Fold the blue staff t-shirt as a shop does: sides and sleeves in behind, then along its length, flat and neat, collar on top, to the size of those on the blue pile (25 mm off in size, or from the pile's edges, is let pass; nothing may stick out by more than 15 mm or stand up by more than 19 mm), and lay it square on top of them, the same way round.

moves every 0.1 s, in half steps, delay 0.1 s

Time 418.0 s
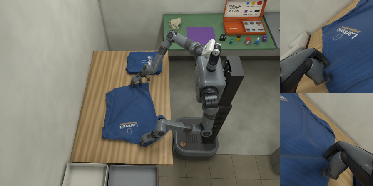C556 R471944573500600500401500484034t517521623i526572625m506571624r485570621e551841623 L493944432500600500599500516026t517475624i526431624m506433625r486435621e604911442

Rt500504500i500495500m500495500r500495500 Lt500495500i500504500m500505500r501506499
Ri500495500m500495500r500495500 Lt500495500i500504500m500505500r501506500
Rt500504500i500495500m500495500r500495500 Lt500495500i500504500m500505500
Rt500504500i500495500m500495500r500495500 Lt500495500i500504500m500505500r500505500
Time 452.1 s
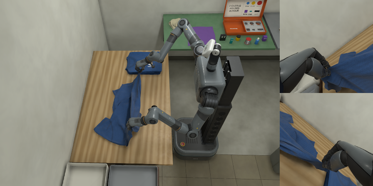C556 R477904583485599500401485500000t516540624i524551625m506552625r487547621e574822635 L464892440467594500594533501000t516462625i524446625m506448627r487452621e577905435

R450450502500500512500e485486491 L476486497
R450452502500500512500 L476484497500500504500
R451452501501500510500 L477484496
R452454502499500509500 L480486495
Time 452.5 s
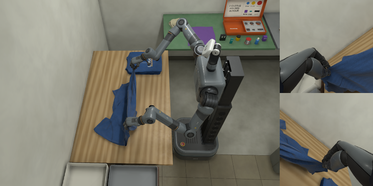C556 R465893584477597500403477500000t516540624i524551625m506552625r487547621e570820633 L458889439464593500593536500000t516462625i524446625m506448627r487452621e572903435

R457456502499500509500 L480488495501500503500
R461460502499500509500 L480488498
R467466501500500507500 L485490498
R471472501500500507500 L489492498499500502500
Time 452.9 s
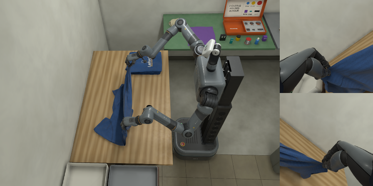C556 R456884584472596500404472500000t516540624i524551625m506552625r487547621e567819632 L454887438463593500593537500000t516462625i524446625m506448627r487452621e568901434

R484482500 L494494499
hold
hold
R502500501
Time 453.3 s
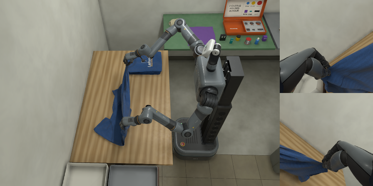C556 R453881584469595500405469499000t516540624i524551625m506552625r487547621e566818631 L453886438463593499593537500000t516462625i524446625m506448627r487452621e567900434

L500500500
hold
hold
hold
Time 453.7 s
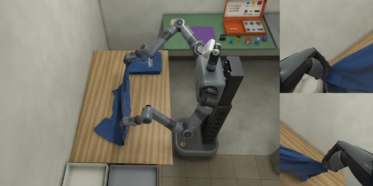C556 R453881584469595500405469499000t516540624i524551625m506552625r487547621e566819631 L453886438463593499593537500000t516462625i524446625m506448627r487452621e567900434

R502496501 L502496501
R502486501e499482497 L500486500e500490504
R500472500e499466497 L500470500e500474504
R500458500e498458499 L500458500e499460502
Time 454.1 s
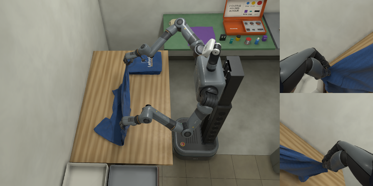C556 R453879584469595500405469499000t516540624i524551625m506552625r487547621e566817631 L452884438463593500593537500000t516462625i524446625m506448627r487452621e566899435

R503448499e500454500 L503448499e498456499
R502446501e502454501 L503446499e497454498
R500454500e500456500 L500452500e498456499
R500456500e500458500 L500456500e500458500
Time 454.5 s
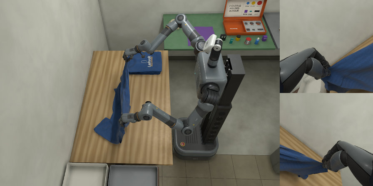C556 R453868584469595500405469499000t516540624i524551625m506552625r487547621e566807631 L453873438463593500593537500000t516462625i524446625m506448627r487452621e566890435

R500458500e500458500 L500458500e500458500
R502460501e500458500 L500458500e502458501
R503458499e498458499 L500458500e502458501
R501456498e498458499 L503456499e500458500
